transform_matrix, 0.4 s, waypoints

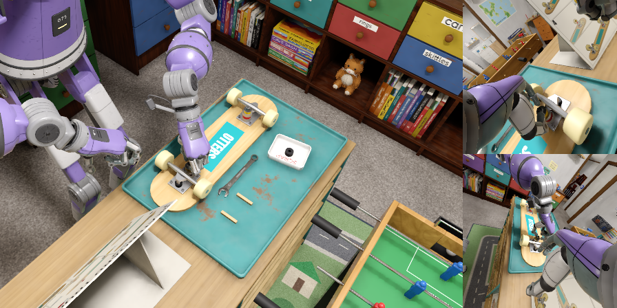R 334 -148 176, 0 -1 -100, 50 87 -1, 74, tips 14 2 124, 24 91 126, 7 92 125, -10 40 66. L 425 23 65, -1 0 -100, -89 46 1, 8, tips 18 -30 106, 18 -63 108, 7 -44 74, -10 -40 66. Base. Camera 827 -477 967, -30 53 -79, 80 59 9
right matrix: -0.868 0.496 -0.002 0.334 0.496 0.868 -0.005 -0.148 -0.001 -0.006 -1.000 0.176; gripper: 0.074; thumb: 0.014 0.002 0.124; index: 0.024 0.091 0.126; middle: 0.007 0.092 0.125; ring: -0.010 0.040 0.066
left matrix: -0.458 -0.889 -0.013 0.425 -0.889 0.458 -0.002 0.023 0.008 0.011 -1.000 0.065; gripper: 0.008; thumb: 0.018 -0.030 0.106; index: 0.018 -0.063 0.108; middle: 0.007 -0.044 0.074; ring: -0.010 -0.040 0.066
base: 0.000 0.000 0.000

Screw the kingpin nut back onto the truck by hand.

right matrix: -0.868 0.496 -0.002 0.334 0.496 0.868 -0.005 -0.147 -0.001 -0.006 -1.000 0.176; gripper: 0.075; thumb: 0.015 0.002 0.124; ring: -0.010 0.040 0.065
left matrix: 0.452 -0.892 -0.003 0.423 -0.892 -0.452 0.001 0.025 -0.002 0.003 -1.000 0.065; thumb: 0.019 -0.030 0.106; index: 0.019 -0.063 0.108; middle: 0.007 -0.043 0.073; ring: -0.010 -0.040 0.065
